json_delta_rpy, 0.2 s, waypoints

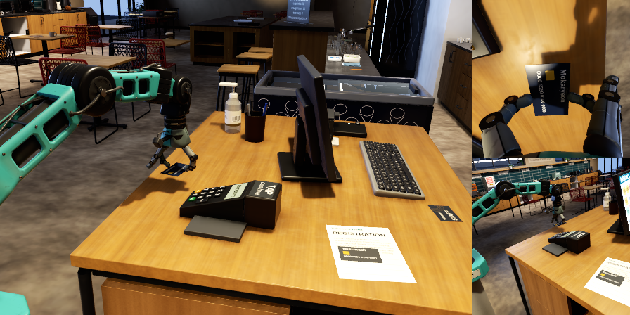R 641 -196 52, 1 0 -100, 20 98 0, 47, tips 0 -33 108, 19 78 115, 0 28 109, -19 87 107. Camera -429 -573 517, 92 18 -36, 20 -98 2

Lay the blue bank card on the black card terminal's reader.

{"arm": {"position": {"x": -20.0, "y": -41.4, "z": 22.8}, "rotation": {"roll": -0.2, "pitch": -1.0, "yaw": -4.3}, "grip": 0.29, "thumb": {"thumb_x": 0.0, "thumb_y": 12.1, "thumb_z": -3.8}, "index": {"index_x": 0.0, "index_y": 3.2, "index_z": -2.7}, "middle": {"middle_x": 0.0, "middle_y": -16.0, "middle_z": -6.7}, "ring": {"ring_x": 0.0, "ring_y": -0.8, "ring_z": 0.5}}}
